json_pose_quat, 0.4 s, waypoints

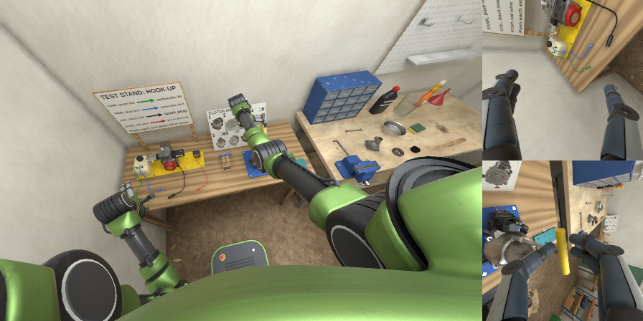R 725 -268 1140, 1 -81 -58, 0 -58 81, 21, tips 0 -20 145, 12 18 146, -12 19 147. L 425 385 1148, 69 33 -65, -58 -28 -76, 126, tips 0 75 145, 12 -74 147, -12 -74 147. Base. Head -12 58. Camera 102 -14 1833, 52 -11 -85, -21 -98 0
{"right": {"position": [0.725, -0.268, 1.140], "rotation": [0.457, 0.890, 0.004, 0.002], "gripper": 0.021, "thumb": [0.000, -0.020, 0.145], "index": [0.012, 0.018, 0.146], "middle": [-0.012, 0.019, 0.147]}, "left": {"position": [0.425, 0.385, 1.148], "rotation": [0.356, -0.768, 0.483, -0.224], "gripper": 0.126, "thumb": [0.000, 0.075, 0.145], "index": [0.012, -0.074, 0.147], "middle": [-0.012, -0.074, 0.147]}, "base": [0.000, 0.000, 0.000], "head": [-0.208, 1.014]}

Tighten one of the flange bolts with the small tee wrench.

{"right": {"position": [0.724, -0.257, 1.168], "rotation": [0.456, 0.888, 0.048, 0.024], "thumb": [0.000, -0.019, 0.145], "index": [0.012, 0.019, 0.147]}, "left": {"rotation": [0.356, -0.766, 0.485, -0.226]}}
